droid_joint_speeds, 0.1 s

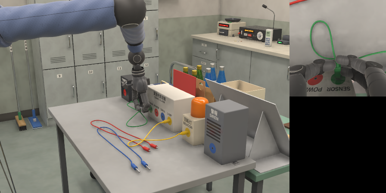R joints 99 30 -114 100 -68 -1 75, 797 -135 43, 10 0 -100, 11 99 1, 4, tips 0 -16 158, 15 4 160, -15 16 161. Torso joints 673. Camera 87 -1568 620, 43 85 -30, 89 -46 -2

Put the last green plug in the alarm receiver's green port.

[-0.02, -0.01, 0.00, -0.04, 0.01, 0.00, -0.03, 1.00, 0.000, 0.000, 0.000, 0.000, 0.000, 0.000, 0.000, 0.000, 0.000, 0.000]
